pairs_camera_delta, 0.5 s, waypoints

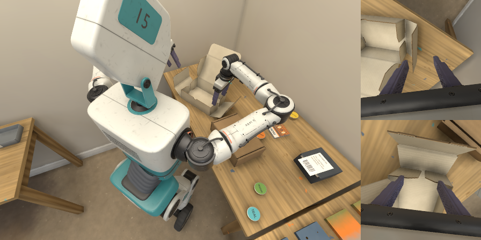R 224 -127 963, 0 52 86, -67 64 -39, 85. L -39 -344 1028, 40 48 78, -80 -24 55, 64. Base. Camera 794, -6 -60 -80

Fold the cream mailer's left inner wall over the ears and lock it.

R: position x=+1 y=+9 z=+8 rotation rx=-1.9 ry=-0.8 rz=+0.9 grip=-1 | L: position x=-16 y=+14 z=+81 rotation rx=+5.5 ry=+5.3 rz=+6.0 grip=+2 | base forward=+0 left=+0 turn_left=+0.0
